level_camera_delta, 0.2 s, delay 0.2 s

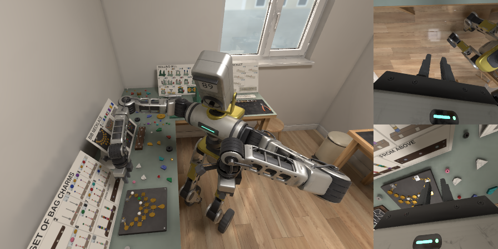R -317 773 516, 0 100 0, 2 0 100, 24. L 119 560 320, 0 100 1, 17 -1 99, 24. Base. Camera 877, -1 63 78, 100 1 0

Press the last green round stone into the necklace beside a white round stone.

R472500550501503500500 L500500500500500500500 B500500500
